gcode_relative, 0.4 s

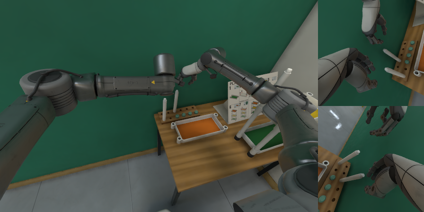R 742 -357 290, 32 -12 -94, 32 95 -2, 25, tips 15 30 134, 26 71 135, 7 71 135, -11 43 71. L 670 -184 334, 17 22 -96, -83 56 -2, 25, tips 15 -30 134, 26 -72 135, 7 -71 135, -11 -43 71. Base. Head -15 45. Camera 135 -24 775, 68 -18 -71, -26 -97 0

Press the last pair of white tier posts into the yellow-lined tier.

T1 G91 G1 X19.6 Y32.9 Z-41.5 A0.4 B0.2 C6.9 S24.7
T2 G91 G1 X22.9 Y-8.3 Z-37.5 A-5.4 B2.5 C14.3 S25.5
